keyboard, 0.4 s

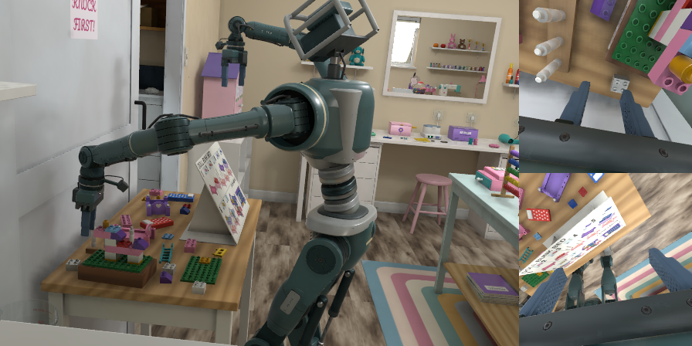R -88 141 1914, 0 100 0, 47 0 88, 110. L -443 531 1341, -8 100 0, 3 0 -100, 42. Base. Camera 638, 2 24 97, 100 -8 0

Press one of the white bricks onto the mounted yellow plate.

L> a17 f41 s32
